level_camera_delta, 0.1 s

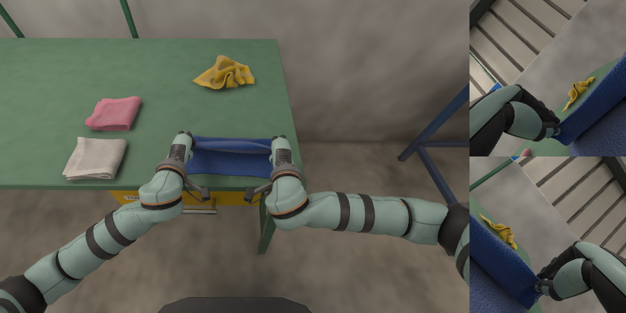R 105 462 373, 5 73 68, 5 -69 72, 0, tips 13 31 105, 18 42 106, 2 40 105. L -114 462 385, 5 73 69, -5 69 -72, 0, tips 13 -32 105, 18 -42 105, 5 -44 107. Base. Head 0 45. Camera 1342, 0 80 60, 100 0 0

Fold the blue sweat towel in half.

R499513482509500499500t503531484i497478488m503490494 L499513482508500500500t503466482i496522488m499513492 B500500500 E500501
